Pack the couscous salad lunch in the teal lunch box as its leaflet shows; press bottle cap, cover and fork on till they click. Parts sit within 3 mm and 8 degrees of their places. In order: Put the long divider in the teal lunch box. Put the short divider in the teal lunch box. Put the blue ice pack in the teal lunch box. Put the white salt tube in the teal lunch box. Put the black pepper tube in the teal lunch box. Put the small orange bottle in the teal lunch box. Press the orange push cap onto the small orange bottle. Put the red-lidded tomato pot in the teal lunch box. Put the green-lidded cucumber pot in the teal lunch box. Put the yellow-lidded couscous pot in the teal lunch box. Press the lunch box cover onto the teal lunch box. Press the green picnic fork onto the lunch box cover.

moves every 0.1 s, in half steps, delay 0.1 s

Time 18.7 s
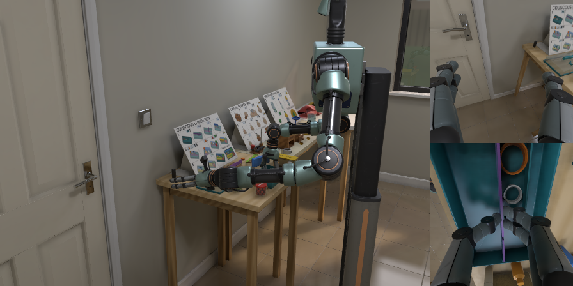C518 R568698736492600505415491551000t500493645i512508646m488507646e650624720 L479648598438532571576504565126t500575645i512426647m488426647e592614547

Rt500497500i500503500m500503500
Rt500497500i500504500m500504500
Rt500495500i500506500m500506500
Rt500495500i500504500m500504500
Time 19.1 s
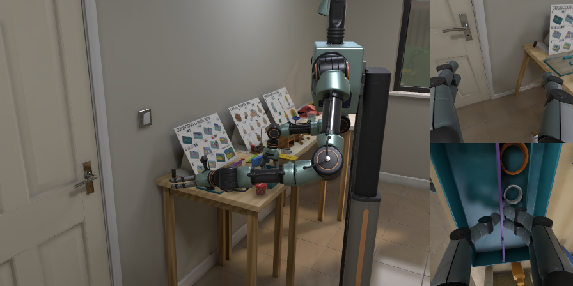C518 R569698736492600505415491551003t500490645i512510646m488510646e650624720 L479648598438532571576504565126t500575645i512426647m488426647e593614547

hold
Rm500501500
hold
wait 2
R501472502501500504500
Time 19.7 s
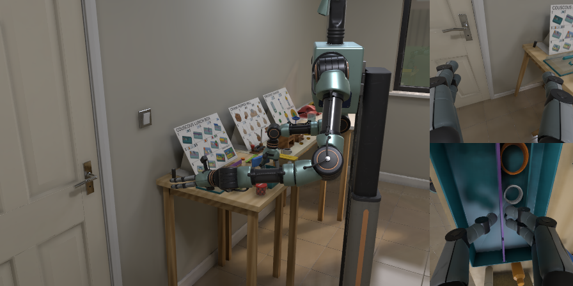C518 R569698736492600505415491551012t500485645i512514646m488514647e650624720 L479648598438532571576504565126t500575645i512426647m488426647e593614547

R496446505503500510500
R471446525511498524500
R444462546518498534500
R420472564520498535500
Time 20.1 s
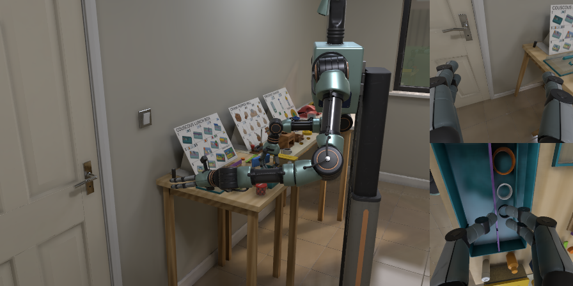C518 R566690738484598509416481551012t500485645i512514646m488514647e654622723 L479648598438532571576504565126t500575645i512426647m488426647e593613547

R405480573516500528500
R402486576512500519500
R405490573508500514500
R416492565506502511500
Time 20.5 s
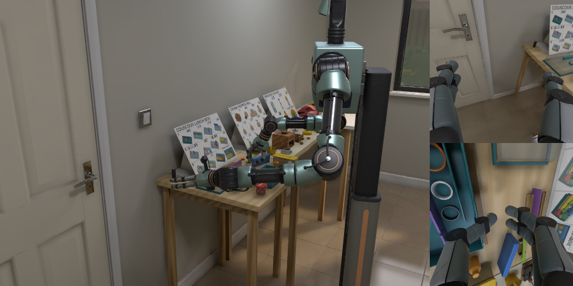C518 R546685753464591520421459546012t500485645i512514646m488514647e645623731 L479648598438532571576504565126t500575645i512426647m488426647e593614547

R430492556505502509500
R443492547
R455492537502502503500
R476494521
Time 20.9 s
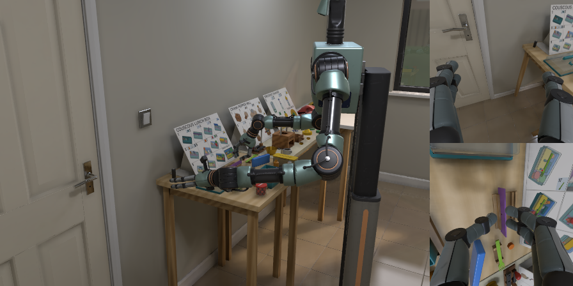C518 R529684766459588523424453546012t500485645i512514646m488514647e631623737 L479648598438532571576504565126t500575645i512426647m488426647e593613547

R492498506501500502500
hold
hold
hold
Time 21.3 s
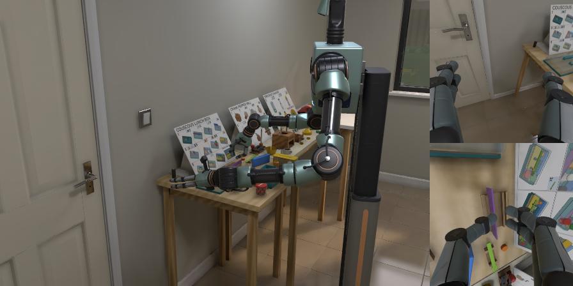C518 R526684768459588524425452546012t500485645i512514646m488514647e627623737 L479648598438532571576504565126t500575645i512426647m488426647e593613547

R503498500
R500504503497500492500
R494516505491500482500
R488524507484500472500
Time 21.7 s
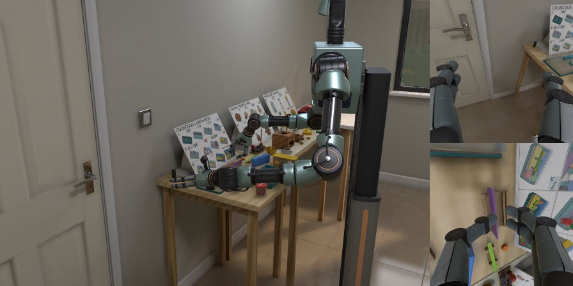C518 R526684768460589523424454546012t500485645i512514646m488514647e626623737 L479648598438532571576504565126t500575645i512426647m488426647e593613547

R488526507482500466500
R489522506482500466500
R492518503484500472500
R497516502487500480500
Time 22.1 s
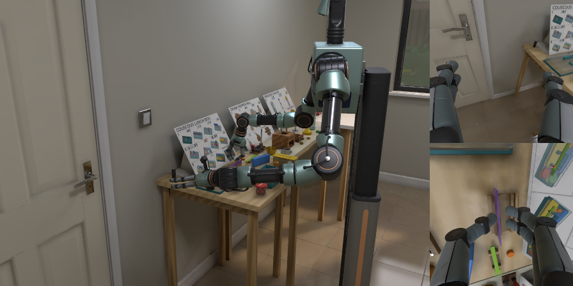C518 R524690770481598512416478550012t500485645i512514646m488514647e610621739 L478649598438532571576504565126t500575645i512426647m488426647e593613547

R501522502492500486500
R503524500
R502524499
R502518499
